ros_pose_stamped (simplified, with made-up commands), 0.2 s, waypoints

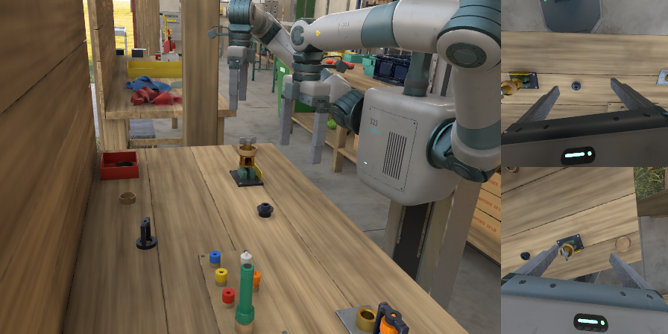R 459 -311 230, 0 0 -100, -58 -81 0, 128. L 458 50 191, 0 0 -100, 0 100 0, 128. Base. Camera 971 817 494, -42 -83 -36, -90 43 5
right_pose: {position: {x: 0.4589, y: -0.3111, z: 0.2298}, orientation: {x: -0.952, y: 0.306, z: 0.001, w: 0.001}}
right_gripper: {position: 0.1280}
left_pose: {position: {x: 0.4579, y: 0.0502, z: 0.1907}, orientation: {x: 0.000, y: 1.000, z: 0.000, w: 0.001}}
left_gripper: {position: 0.1280}
base: {forward: 0.0000, left: 0.0000, turn_left: 0.000}

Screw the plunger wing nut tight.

finished: true
